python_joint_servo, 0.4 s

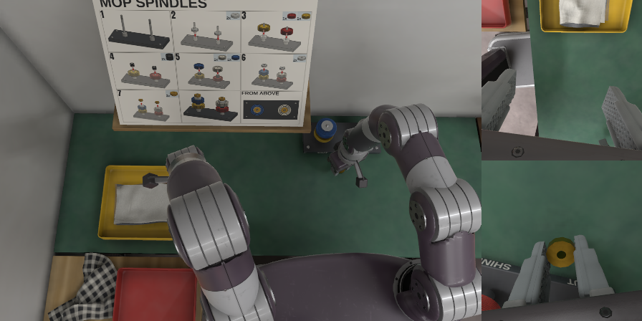R joints -8 54 32 83 -1 11 -12, 432 -135 48, 0 0 -100, -37 93 0, 28. L joints 17 2 21 129 0 29 -123, 307 266 309, -1 0 -100, 96 -27 -1, 93. Torso joints 839. Base. Camera 55 184 1287, 32 -2 -95, -8 -100 -1
right.servo_j([-0.145, 0.943, 0.563, 1.445, -0.024, 0.189, -0.215])
right.gripper.move(0.028)
left.servo_j([0.304, 0.032, 0.363, 2.247, 0.002, 0.504, -2.145])
left.gripper.move(0.093)
torso.move(0.839)
base.move(0.000, 0.000, 0.000)

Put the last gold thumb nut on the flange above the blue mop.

right.servo_j([-0.150, 0.856, 0.531, 1.488, -0.017, 0.264, -0.508])
right.gripper.move(0.000)
